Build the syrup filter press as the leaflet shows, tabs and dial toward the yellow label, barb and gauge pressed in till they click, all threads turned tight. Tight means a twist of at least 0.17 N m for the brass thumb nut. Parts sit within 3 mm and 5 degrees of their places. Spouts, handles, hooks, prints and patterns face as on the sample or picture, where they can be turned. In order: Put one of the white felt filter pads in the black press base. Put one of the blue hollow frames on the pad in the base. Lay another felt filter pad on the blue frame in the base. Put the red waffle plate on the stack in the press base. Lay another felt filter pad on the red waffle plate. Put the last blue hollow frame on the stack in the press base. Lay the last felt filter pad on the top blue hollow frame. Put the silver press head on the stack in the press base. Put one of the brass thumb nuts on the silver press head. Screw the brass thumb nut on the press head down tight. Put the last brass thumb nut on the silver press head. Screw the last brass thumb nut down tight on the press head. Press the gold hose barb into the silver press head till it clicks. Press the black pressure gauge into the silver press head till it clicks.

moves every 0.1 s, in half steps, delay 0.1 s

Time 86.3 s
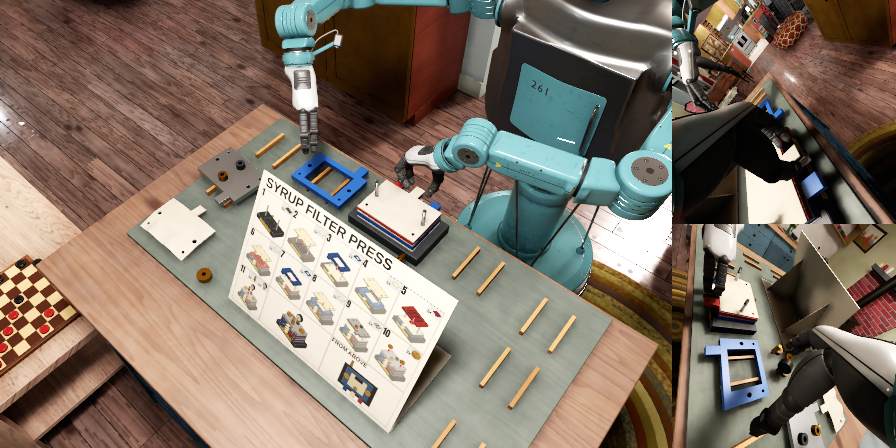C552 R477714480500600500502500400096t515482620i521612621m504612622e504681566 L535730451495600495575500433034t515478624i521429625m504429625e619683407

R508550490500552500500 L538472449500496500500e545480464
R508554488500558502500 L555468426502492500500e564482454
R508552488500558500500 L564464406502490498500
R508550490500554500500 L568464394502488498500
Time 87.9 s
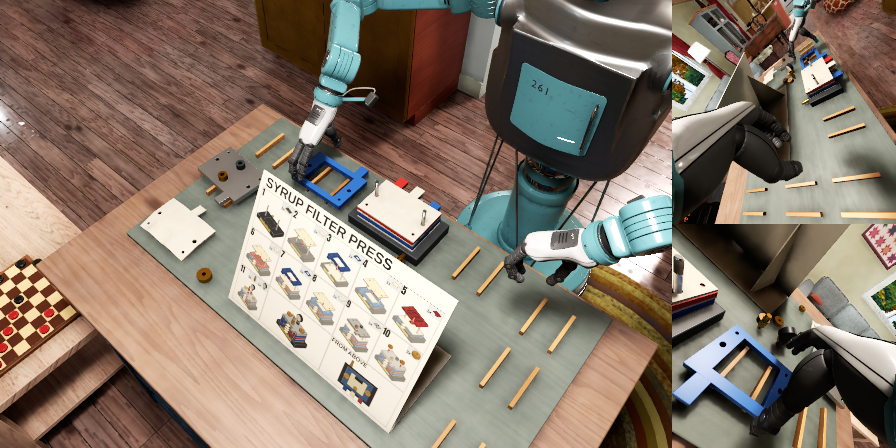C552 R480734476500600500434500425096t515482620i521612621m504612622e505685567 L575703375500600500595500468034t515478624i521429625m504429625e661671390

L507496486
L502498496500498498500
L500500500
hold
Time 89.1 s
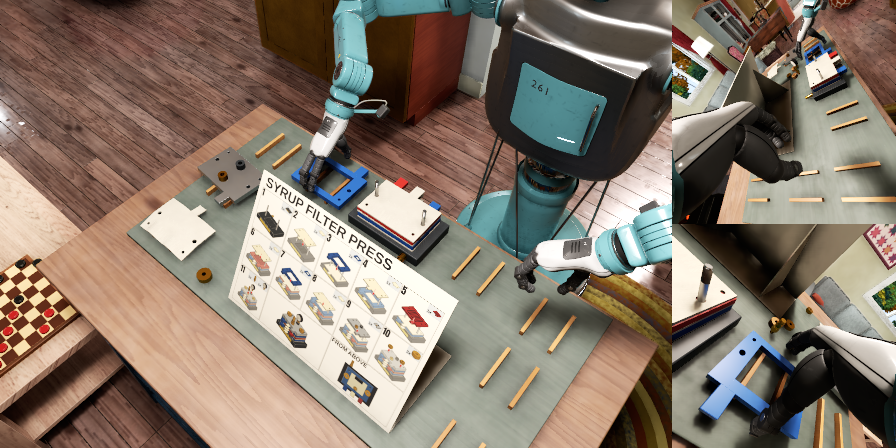C552 R486740471500600500434500425096t515482620i521612621m504612622e505689562 L577702371500600500596500471034t515478624i521429625m504429625e661671390

R500520498
R500510498
hold
hold
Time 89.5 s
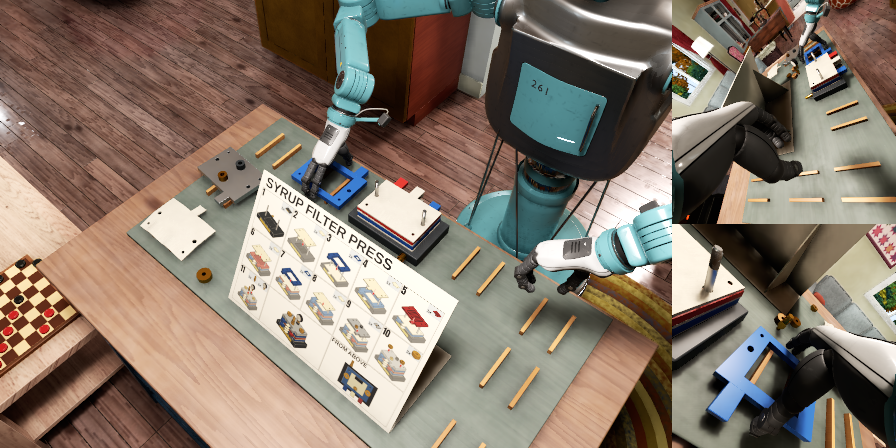C552 R486744470500600500434500425096t515482620i521612621m504612622e505691562 L577701371500600500596500471034t515478624i521429625m504429625e661671390

Rt500503502i500497502m500497502
Rt500509504i500491504m500491503
Rt500513504i500487504m500488503
Rt500513502i500488502m500488501
Rt500505501i500498501m500499500
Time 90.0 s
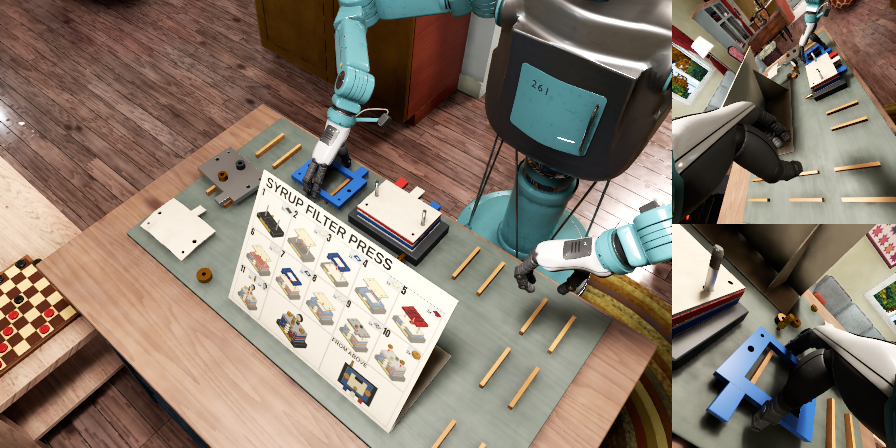C552 R486744470500600500434500425096t515489624i521604624m504604625e505691562 L577701371500600500596500471034t515478624i521429625m504429625e661671390

Rt500508502i499492502m500498500
Rt500520504i499484503m500494501
Rt500529504i499477503m500490501
Ri499480503
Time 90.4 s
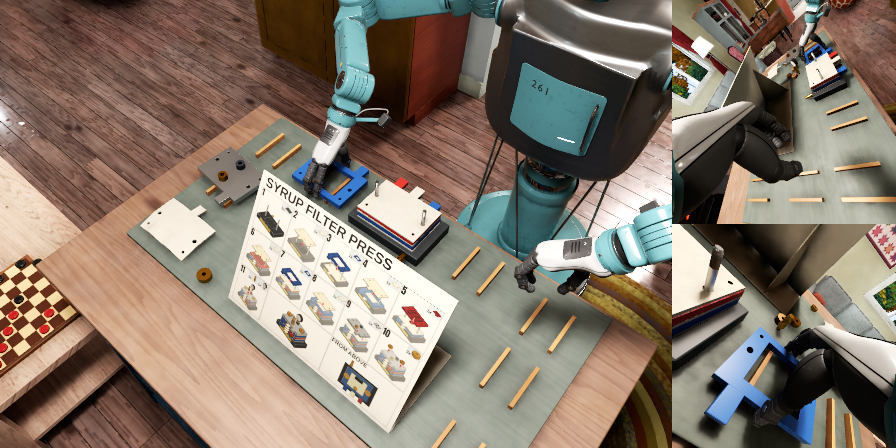C552 R486744470500600500434500425096t515491624i521601625m504601625e505691562 L577701371500600500596500471034t515478624i521429625m504429625e661671390

Rt501533503i499476501m500488500
hold
hold
hold
R500486500
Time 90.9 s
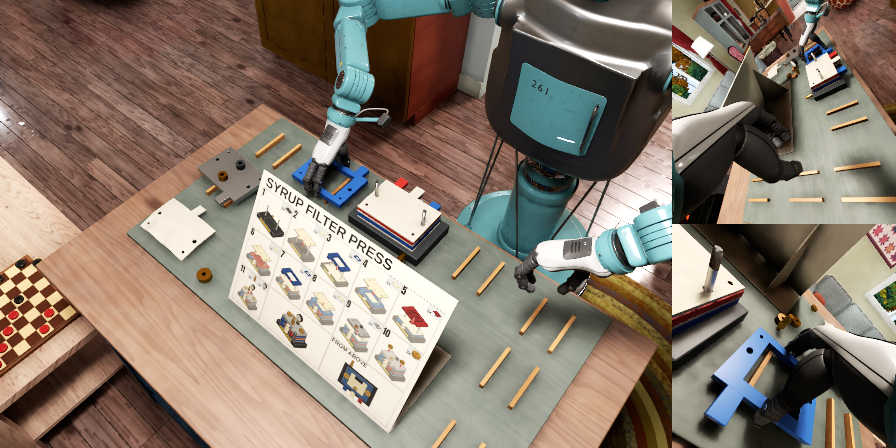C552 R486744470500600500434500425094t515491624i521599625m504600625e505690562 L577701371500600500596500471034t515478624i521429625m504429625e661671390

R502468500
R508444494
R518426489
R531406485
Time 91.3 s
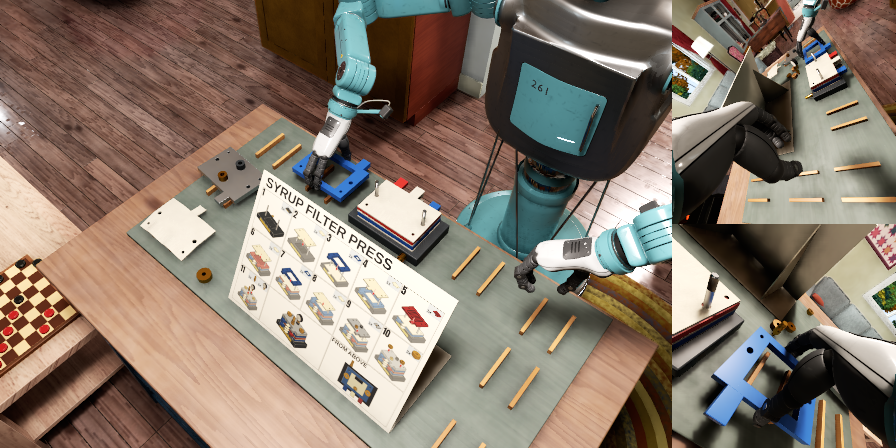C552 R487736470500600500434500425094t515491624i521599625m504600625e504689562 L577701371500600500596500471034t515478624i521429625m504429625e661671390

R539398481500498500500
R551408466e488476452
R562430446e487480427
R571460433
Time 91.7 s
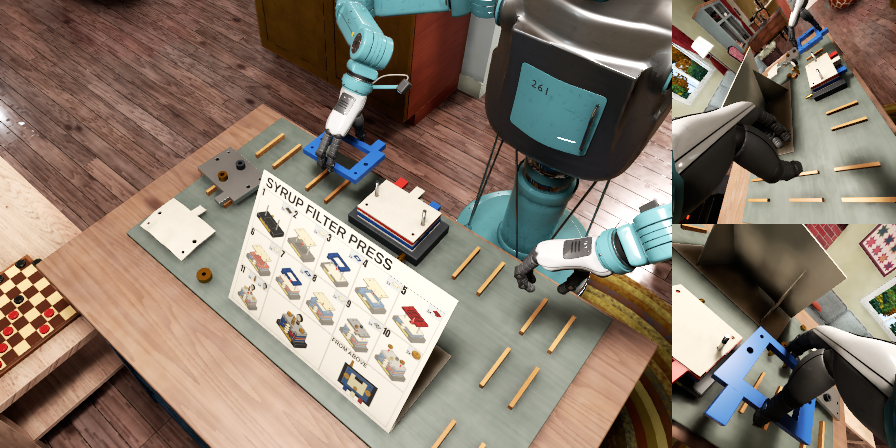C552 R497717464500600500434500425094t515491624i521599625m504600625e503684556 L577701371500600500596500471034t515478624i521429625m504429625e661671390

R573484427
R563502434
R550510448
R531510465
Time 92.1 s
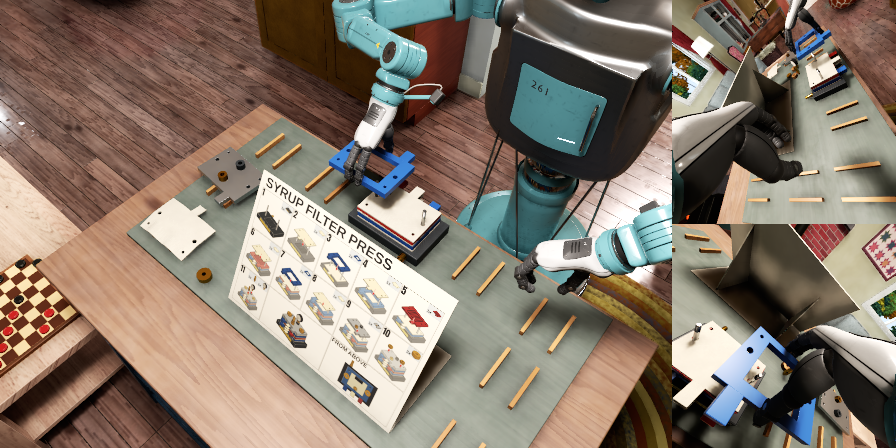C552 R510714450500600500434500425094t515491624i521599625m504600625e502684537 L577702371500600500596500471034t515478624i521429625m504429625e661671389

R519508481
R508506492
R504502496
R502500498
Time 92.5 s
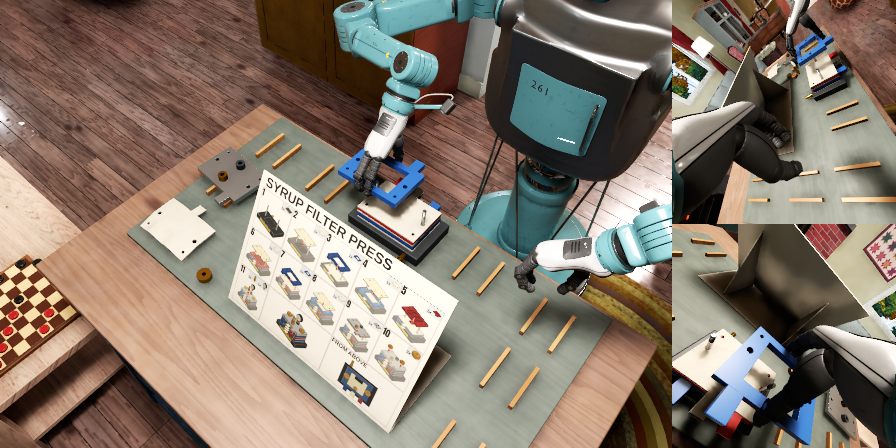C552 R514716446500600500434500425094t515491624i521599625m504600625e503685531 L577701371500600500596500471034t515478624i521429625m504429625e661671389

hold
Ri500478502
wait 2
R510502490
R521504479502500500500
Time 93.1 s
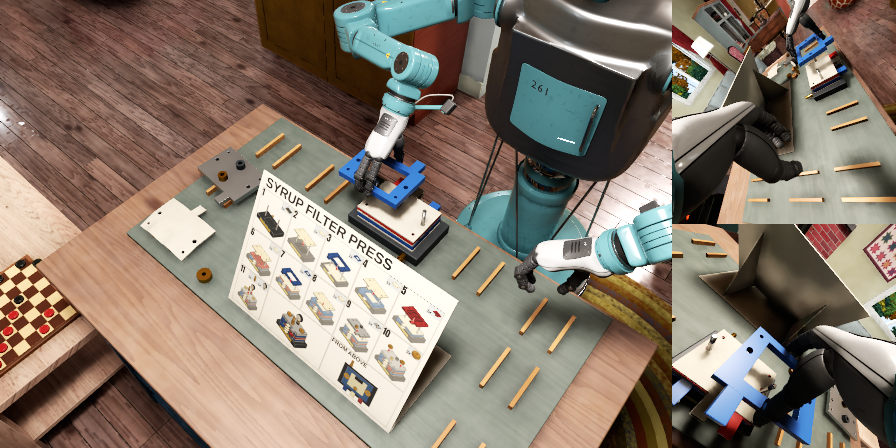C552 R514716446500600500434500425094t515491624i521599625m504600625e503685531 L577701371500600500596500471034t515478624i521429625m504429625e661671389

R531504471
R533504469502500500500e510494456
R533508471502500500500
R527510475502500500500
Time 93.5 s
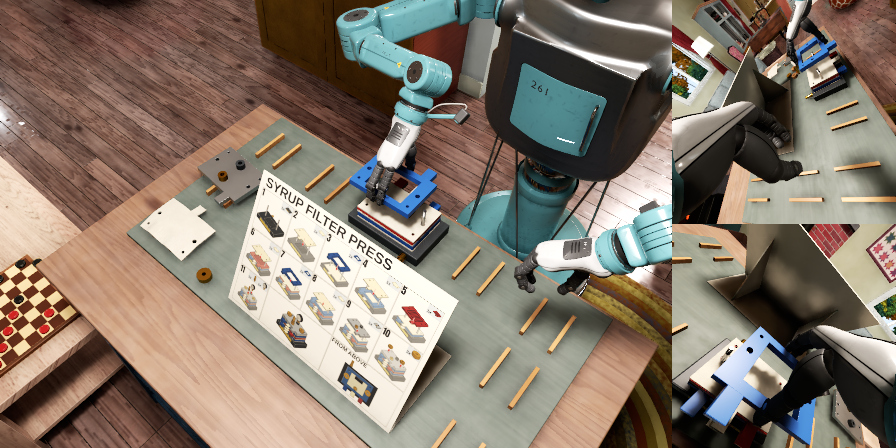C552 R521717440500600501434501425094t515491624i521599625m504600625e505686523 L577702371500600500596500471034t515478624i521429625m504429625e661671389

R519512483502500500500
R508512492
R500510500
R498508502
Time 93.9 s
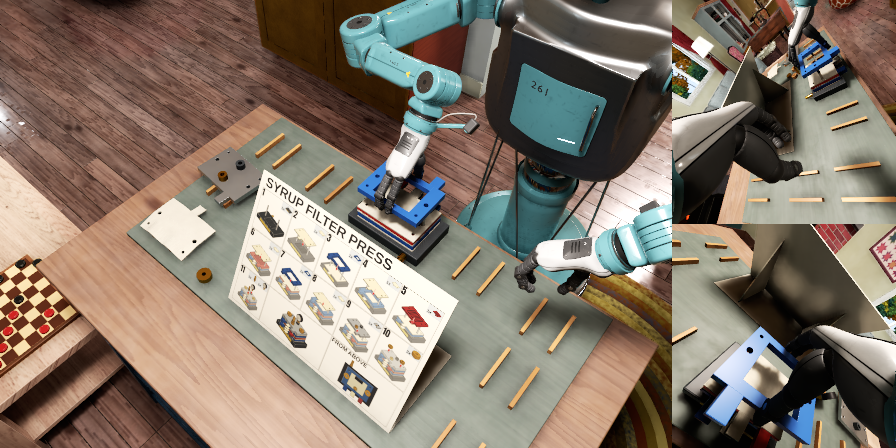C552 R524719437500600503434502425094t515491624i521599625m504600625e506686518 L577701371500600500596500471034t515478624i521429625m504429625e661671389

R500508500
R500506500
R500504500
hold
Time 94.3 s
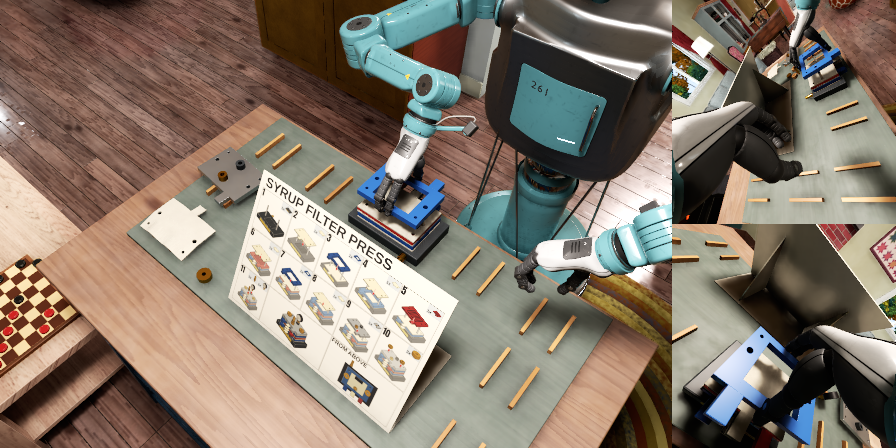C552 R524721437500600503434502425094t515491624i521599625m504600625e506687519 L577701371500600500596500471034t515478624i521429625m504429625e661671389

hold
R500498500
hold
R500504500
R500516500
R500528500
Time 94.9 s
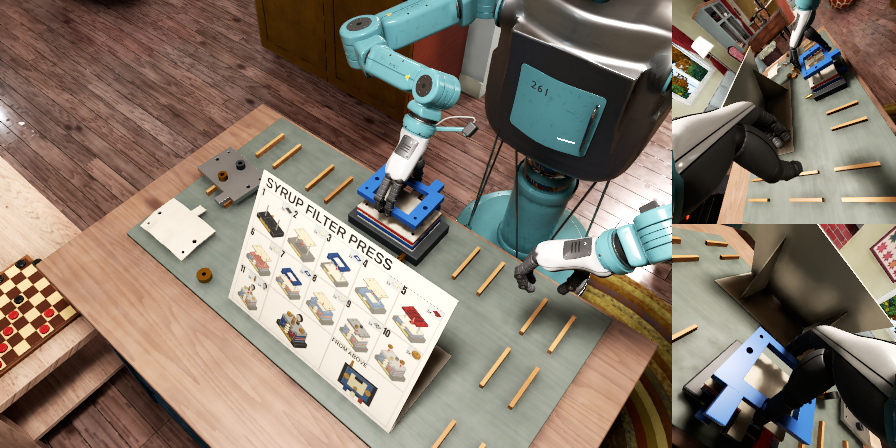C552 R524722437500600502434502425094t515491624i521599625m504600625e506688519 L577701371500600500596500471034t515478624i521429625m504429625e661671389

R500534500
R500534500
R500528500
R500520500
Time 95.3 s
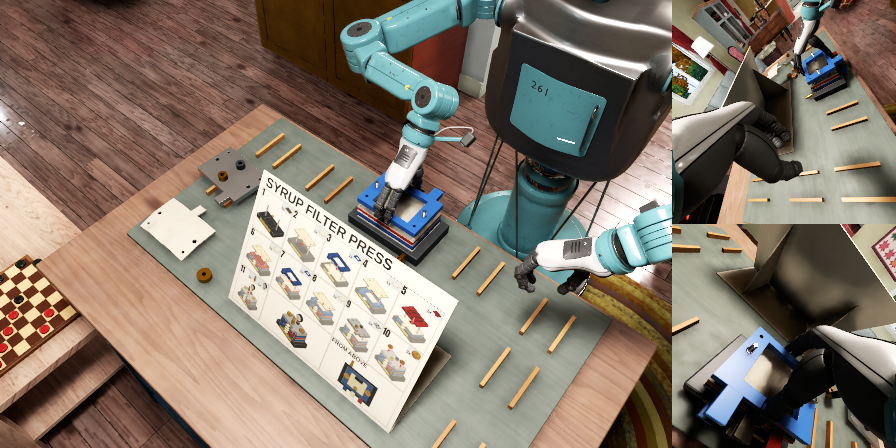C552 R524728437500600503434502425094t515491624i521599625m504600625e507691520 L577702371500600500596500471034t515478624i521429625m504429625e661671389

R500514500
R500508500t500516503i500489501m500494500
R500504500t499500500i500500501m500500501
Rt500499500i500501500m500501500
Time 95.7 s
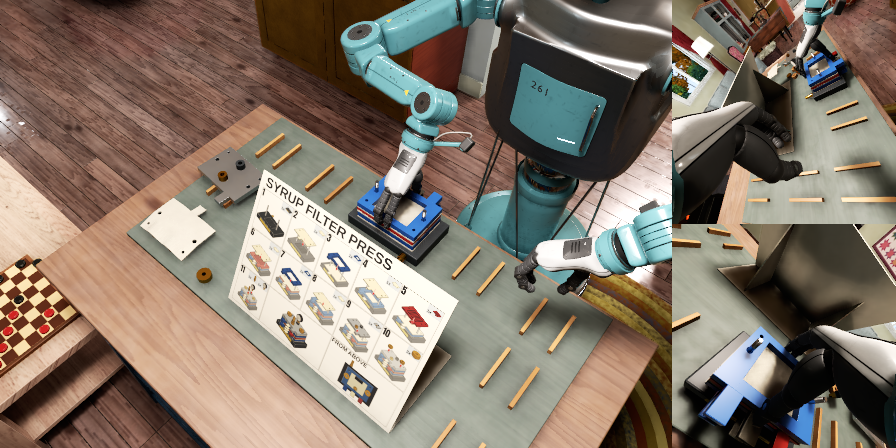C552 R524731437500600502434502425096t515489624i521600625m504601625e507693520 L577701371500600500596500471034t515478624i521429625m504429625e661671389

Rt500499500i500501500m500502500
Rt500499500i500501500m500502500
Rt500499500i500502500m500503500
Rt500494497i500509497m500508498
Rt500495497i500507497
Rt500497498
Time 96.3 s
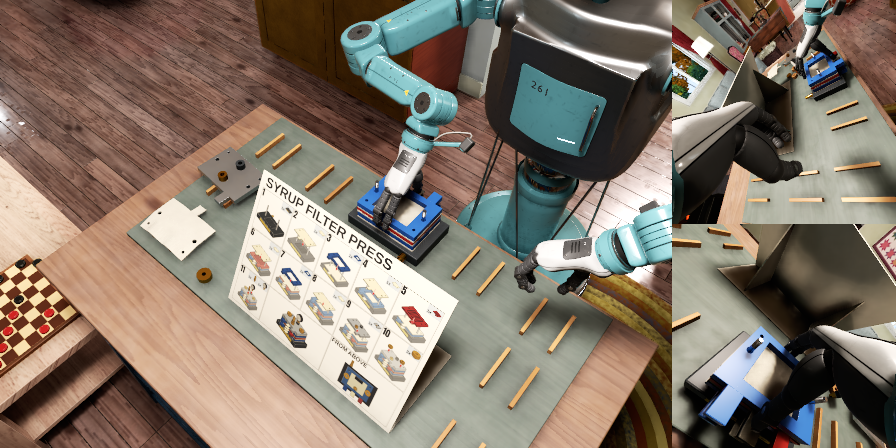C552 R524731437500600502434502425096t515485622i521607623m504607624e507693520 L577702371500600500596500471034t515478624i521429625m504429625e661671389

hold
Rt500501501
hold
Ri500499500
hold
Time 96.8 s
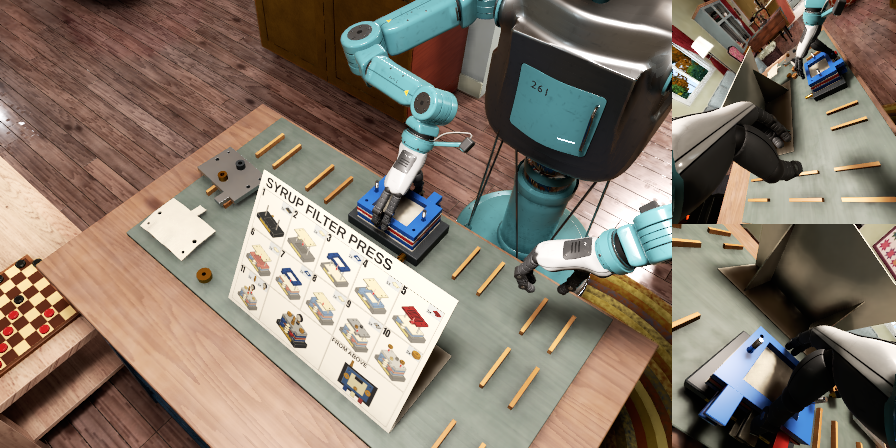C552 R524731437500600503434502425096t515483621i522610622m504610623e507693520 L577701371500600500596500471034t515478624i521429625m504429625e661671389

hold
R500484500
R498468502
R492462510500498500500
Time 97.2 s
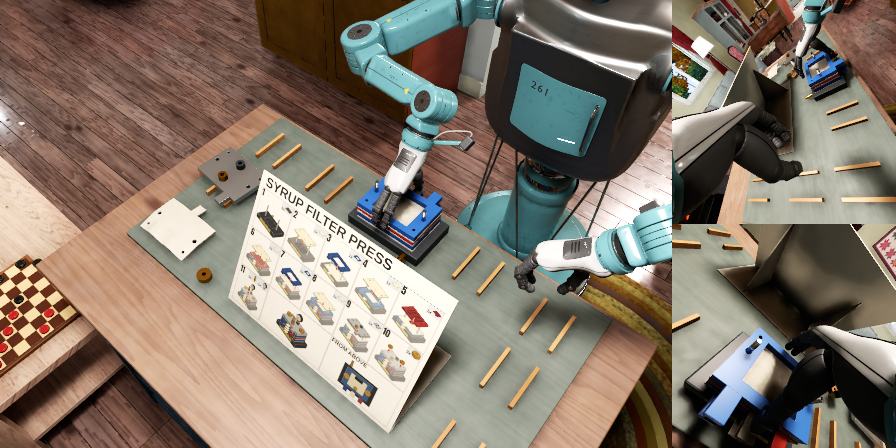C552 R524729438500600503434502425096t515484621i521609622m504610623e507692520 L577702371500600500596500471034t515478624i521429625m504429625e661671389

R481466525500496500500t500504502m500497502
R462470551500490500500t500509503i500495503m500491502e480476561
R445472576502486502500t500513503i500492504m500487502e474474597
R434476598502480502500t500511501i500491503m500488500e479476625
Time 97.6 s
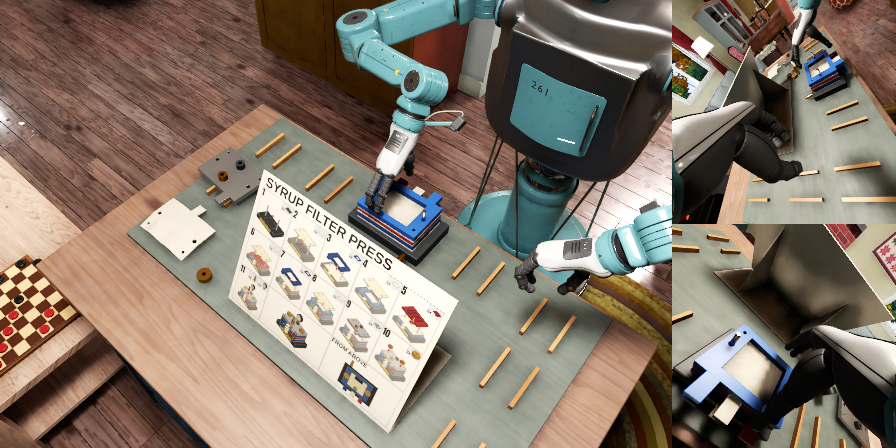C552 R518722445500600503438502422096t515489623i521607623m504604625e504688526 L577701371500600500596500471034t515478624i521429625m504429625e661671389

R430484609502476502500t500506500i500491501m500488500e491478644
R430490613500472502500t499500500i500489500m500488500e506476652
R432494617502468502500t500502500i500489500m500488500e520472651
R431500619502466504500t500508500i500488500m500488500e537468645
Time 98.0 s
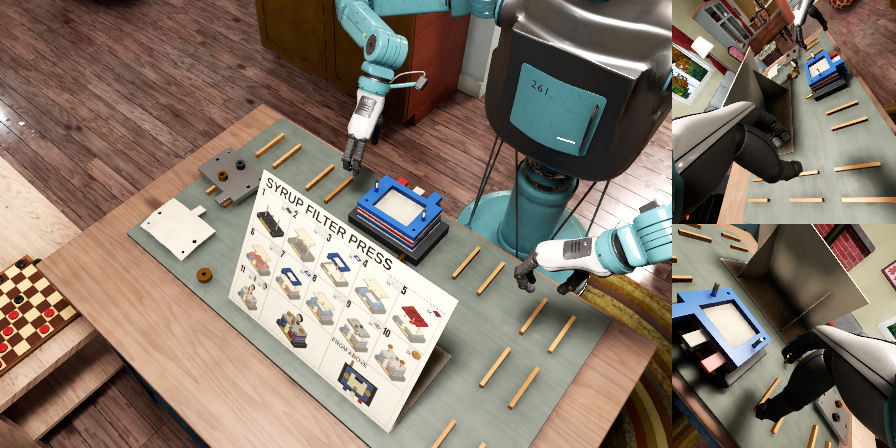C552 R504719467497600503453501412079t515497624i521593625m504588625e502683555 L577701371500600500596500471034t515478624i521429625m504429625e661671389

R433504620502464504500t500511500i500488500m500488500
R435508620502464504500t500511500i500489500m500489500
R435510620500464504500t500511500i500488500m500495500
R438512614500468504500t500511500i500495500m500496500
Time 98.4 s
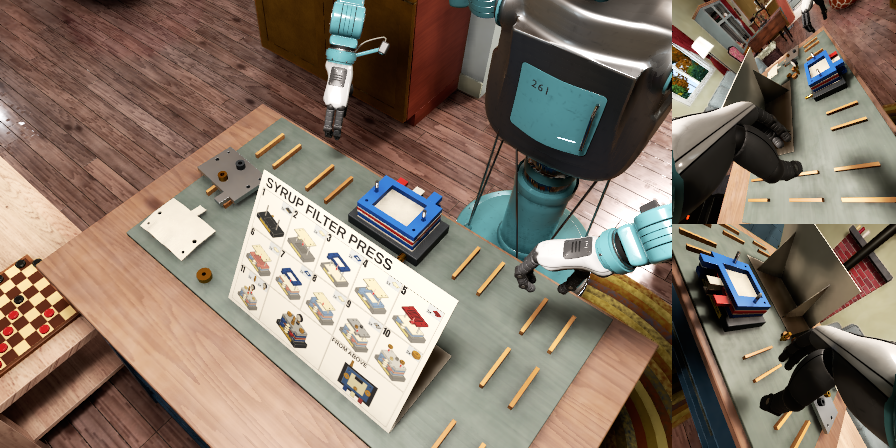C552 R490720492493600502477501403052t515509625i521579626m504574625e511676582 L577701371500600500596500471034t515478624i521429625m504429625e661671390

R444512606500472504500t500510500i500495500
R453510590502476504500t500501500i500497500m500498500
R461508571502482502500t501509498i499490498m500495498
R474508549500488502500t500503500i500499500m499500500
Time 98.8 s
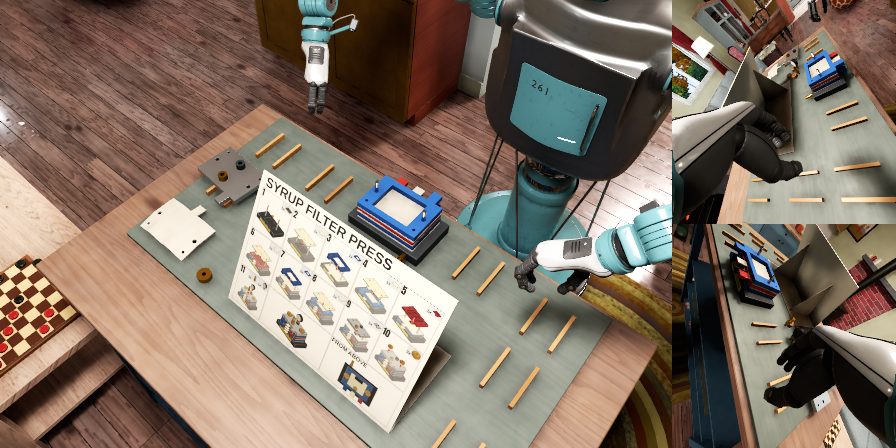C552 R478722513490600500495500400039t515518625i521572626m504571625e520670595 L577701371500600500596500471034t515478624i521429625m504429625e661671390

R485504531500492502500t500508499i500496499m500498500
R493502514t499500501i500504501m500502501
R498500504e500510502
Re500508500
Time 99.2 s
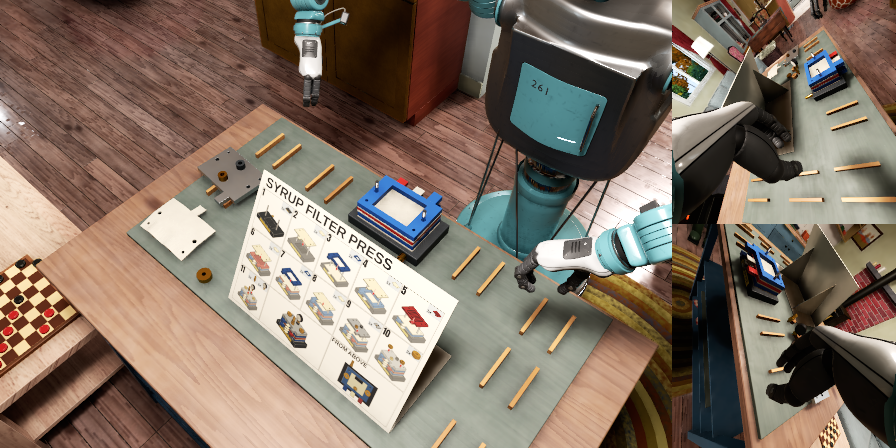C552 R475723518490599500500500400031t515524624i521569625m504570625e522668597 L577701371500600500596500471034t515478624i521429625m504429625e661671390

Rt500499500m500501500
hold
hold
B500498502
B499493507
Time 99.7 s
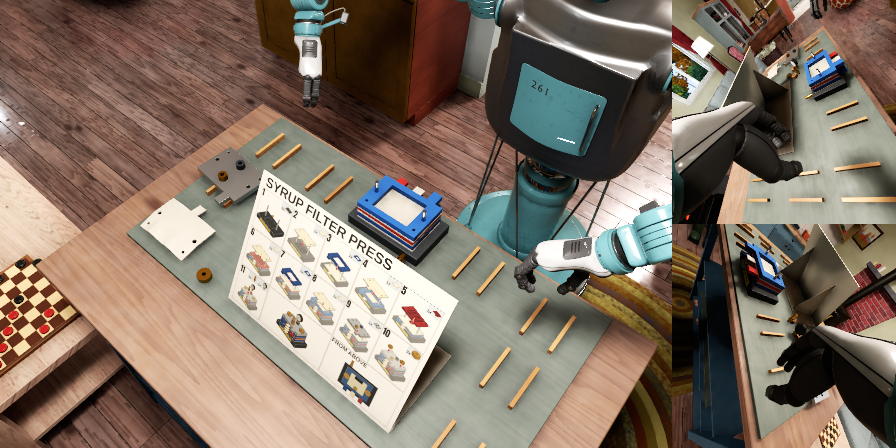C552 R475723518490599500500500400034t515522625i521571626m504571625e522669597 L577701371500600500596500471034t515478624i521429625m504429625e661671389

B498484514
B497475522
R498502502 B496467530
B495461537
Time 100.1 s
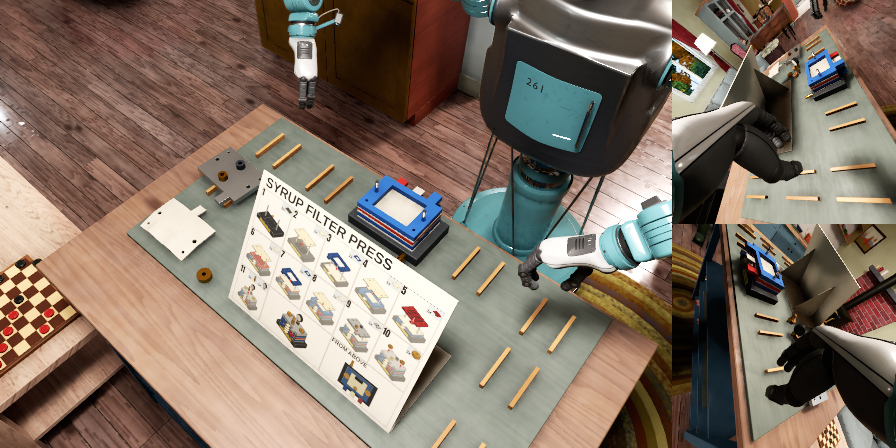C552 R472723516489599500504500400034t515522624i521571626m504571625e515669597 L579702373500600500597500475034t515478624i521429625m504429625e662671395

B495454543
B495448549
B494442554
B494438558
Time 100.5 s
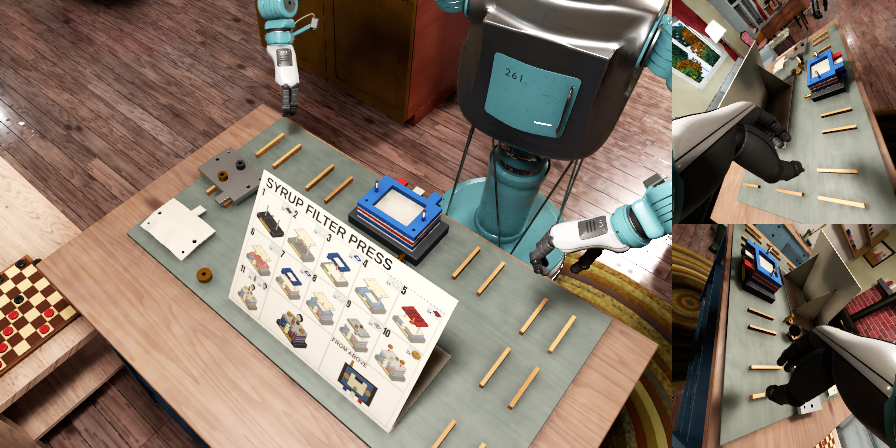C552 R460723509490599498517500401034t515522624i521571626m504571625e493669595 L585701381500600500599500487034t515478624i521429625m504429625e665671414

B494435561
B494432563
B494430564
B494430565
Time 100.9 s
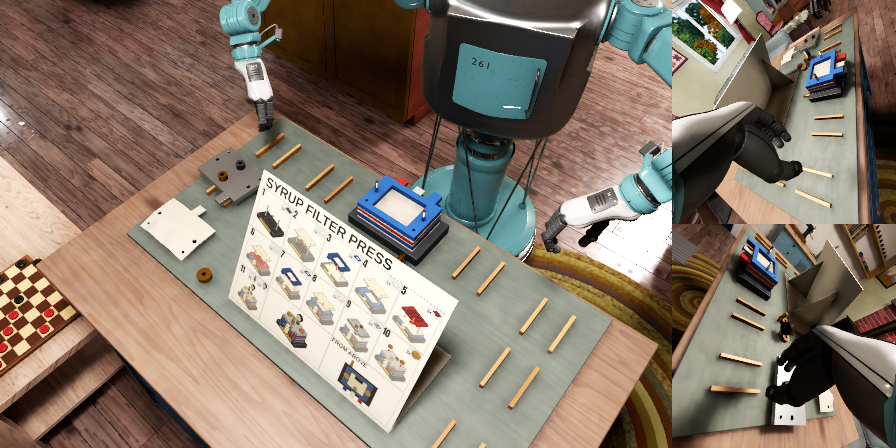C552 R445723497490599496535500406034t515522624i521571626m504571625e462669587 L592702394500600500600500506034t515478624i521429625m504429625e664671441

B494431564
B494433563
B494436560
B495439557
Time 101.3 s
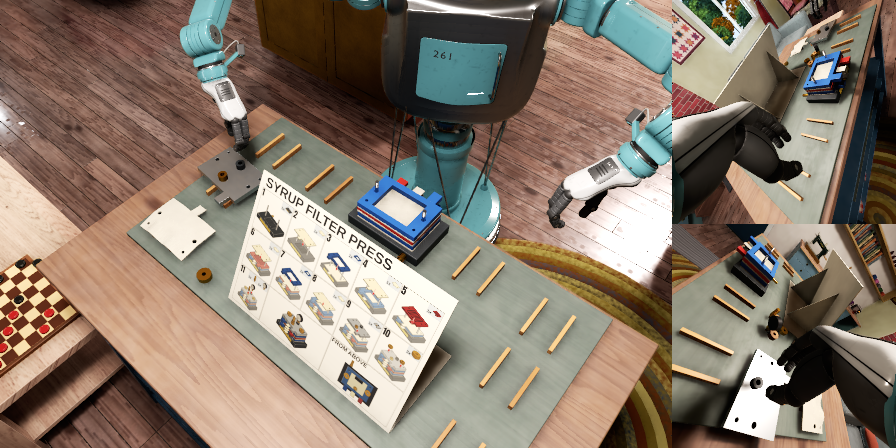C552 R432723481491599495552500415034t515522624i521571626m504571625e431669573 L596701408500600500597500525034t515478624i521429625m504429625e658671468

B495443553
B495449548
B495455542
B495462536
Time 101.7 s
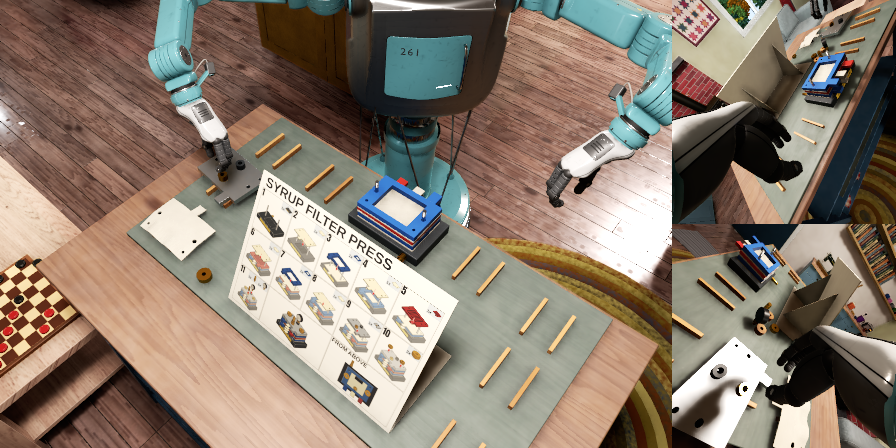C552 R424723466492599493566500425034t515522624i521571626m504571625e408669556 L597701421500600500591500541034t515478624i521429625m504429625e649671490

B496469529
B497477522
B498485514
B499493506
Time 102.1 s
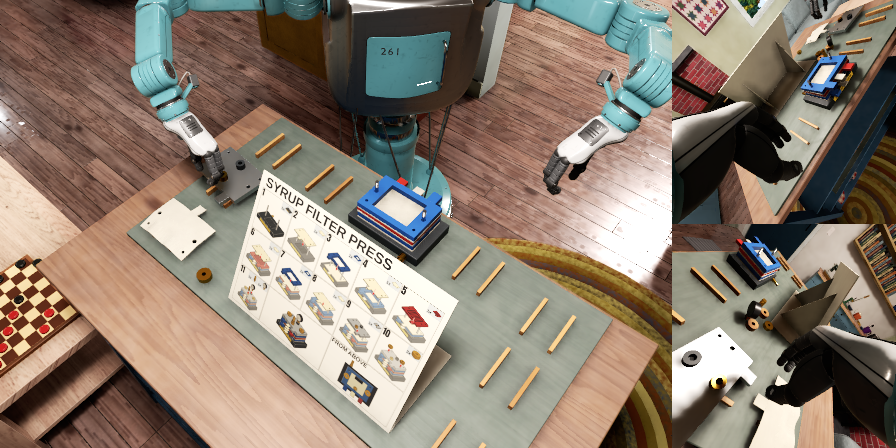C552 R420723457493599492572500431034t515522624i521571626m504571625e396669545 L597701428500600500587500549034t515478624i521429625m504429625e642671502

hold
hold
hold
hold
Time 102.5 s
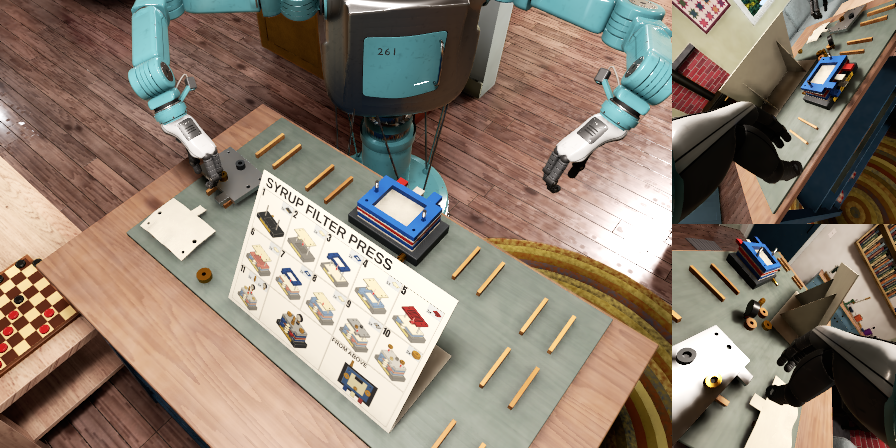C552 R420723455493599492573500432034t515522624i521571626m504571625e395669544 L597702429500600500587500550034t515478624i521429625m504429625e641671503

R492510496
R484524489498498502500
R473540483494498504500
R465548479492498504500
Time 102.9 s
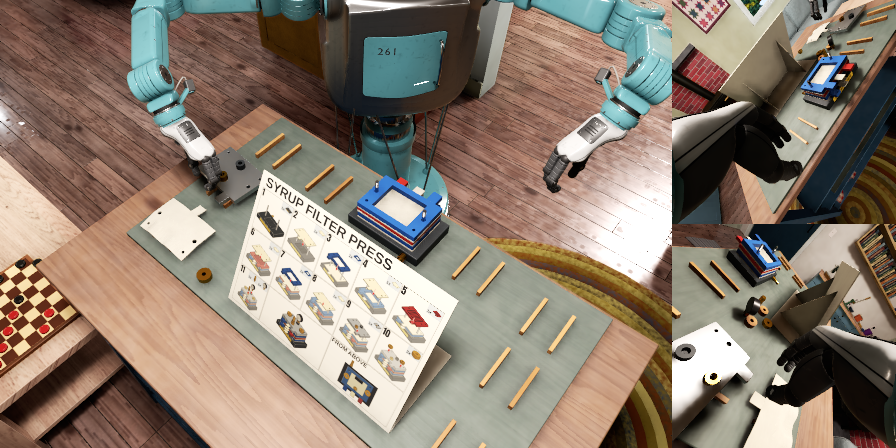C552 R419725455493599492573500432034t515522624i521571626m504571625e395670543 L597701429500600500587500550034t515478624i521429625m504429625e641671503

R465548479494498504500
R471544481494498502500
R480530487496498502500
R488518494
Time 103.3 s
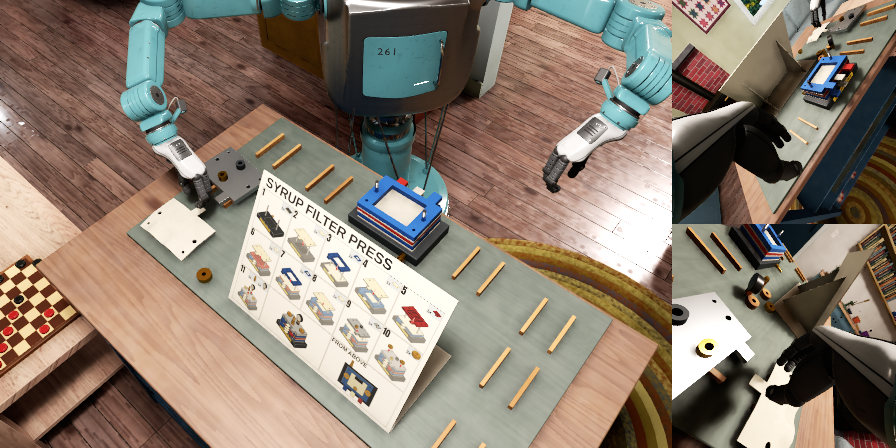C552 R412735450491599487575498433034t515522624i521571626m504571625e395672539 L597701429500600500587500550034t515478624i521429625m504429625e641671503

R494508498
hold
R498500500
hold
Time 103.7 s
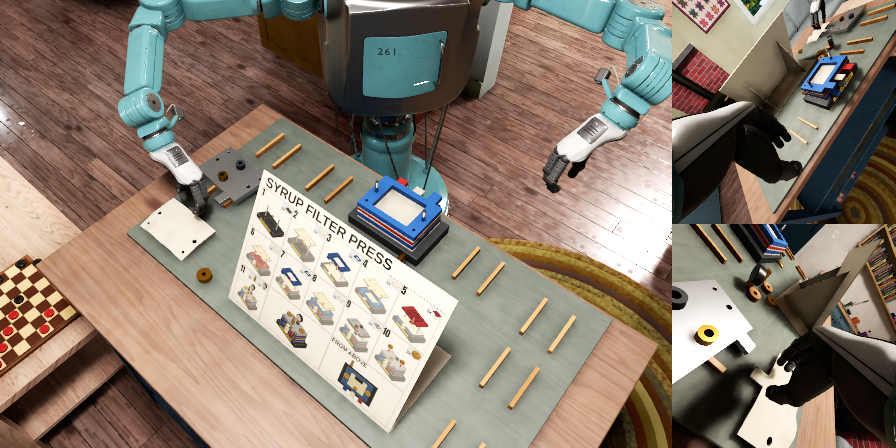C552 R410737449490599486575498434034t515522624i521571626m504571625e395673538 L597701429500600500587500550034t515478624i521429625m504429625e641671503

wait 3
R510512508
R517524515
R519534517
R515538515
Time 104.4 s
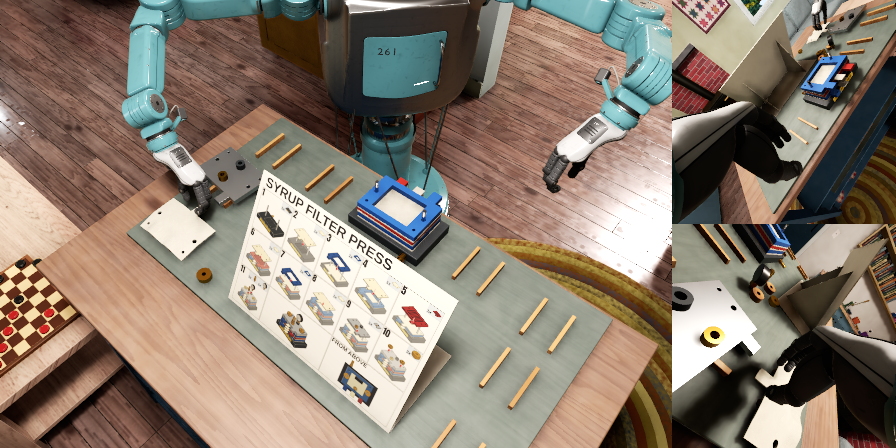C552 R412739451490599486575498434034t515522624i521571626m504571625e395672539 L597701429500600500587500550034t515478624i521429625m504429625e641671503

R510536508
R504526502t500501500i500499500
R498514498t500502500m500499500
R496504496
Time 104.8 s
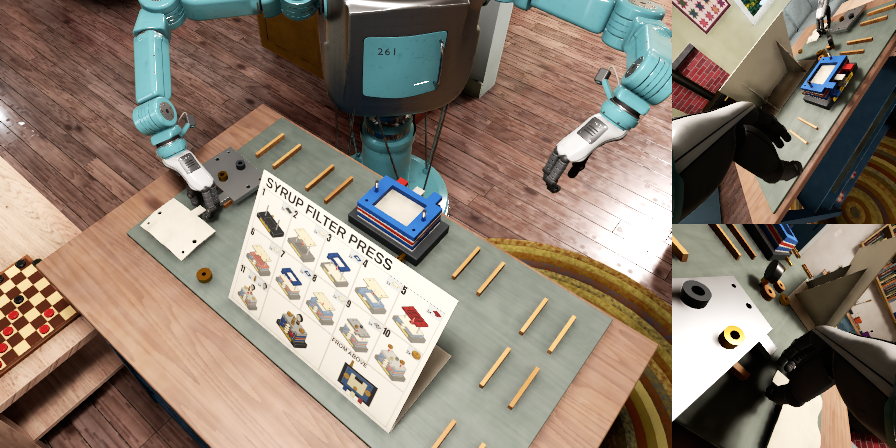C552 R414746453490599486575498434034t515522624i521571626m504571625e395673539 L597701429500600500587500550034t515478624i521429625m504429625e641671503

R496500496t500501500
Rm500499500
hold
Rt500503500i500497500m500497500
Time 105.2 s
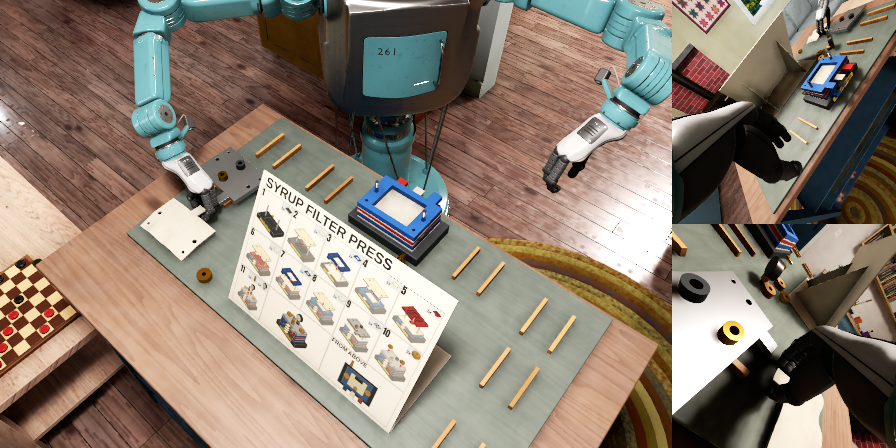C552 R413747452490599486575498434032t515524624i521570626m504570625e395673538 L597701429500600500587500550034t515478624i521429625m504429625e641671503

Rt500505500i500494500m500495500
Rt500505500m500495500
Rt500505500i500494500m500495500
Rt500505500i500494500m500495500
Rt500502500i500494500m500495500
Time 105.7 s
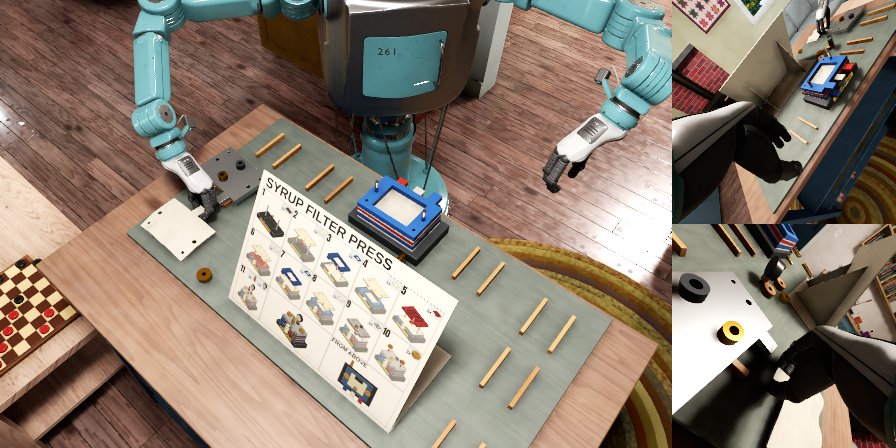C552 R413747452490599486575498434021t515529625i521564626m504565625e395673538 L597701429500600500587500550034t515478624i521429625m504429625e641671503

Rt500502499i500497499m500499499
Rt501508498i500495498m500499499
Rt501514496i500493497m500498498
Rt501515496i500492498m500497499
